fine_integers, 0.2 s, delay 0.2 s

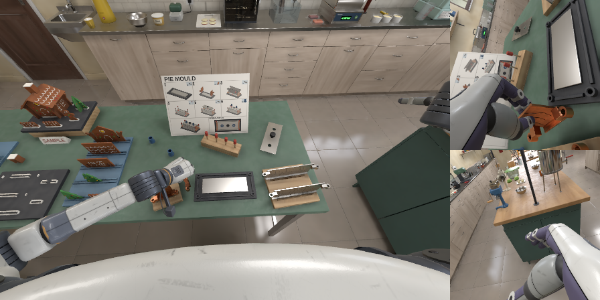R 430 -533 439, 76 -26 -60, -34 -94 -3, 96, tips 15 -12 123, 21 106 124, 4 106 125, -13 107 122, -28 104 102. L 447 141 100, 41 14 -90, -50 86 -9, 0, tips 15 -38 124, 24 -51 126, 7 -53 125, -10 -43 56, -22 -42 51. Base. Head -3 55. Camera 122 -4 726, 57 -3 -82, -5 -100 0
42962,-53298,43860,26530,-4887,13433,9600,1494,-1203,12307,2112,10563,12425,394,10631,12533,-1255,10666,12163,-2813,10435,10223,44709,14115,10012,-7313,25973,334,0,1527,-3835,12410,2441,-5134,12552,725,-5287,12499,-986,-4286,5585,-2177,-4178,5080,0,0,0,-510,9611

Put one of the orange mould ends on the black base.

42946,-53309,43859,26533,-4883,13440,9600,1492,-1200,12307,2112,10562,12425,393,10631,12533,-1256,10666,12164,-2814,10435,10224,43863,11293,9678,-3132,26819,-692,0,1689,-5663,11686,2131,-4141,12143,535,-4437,12068,-998,-4311,5574,-2139,-4178,5071,0,7,-1,-521,9607
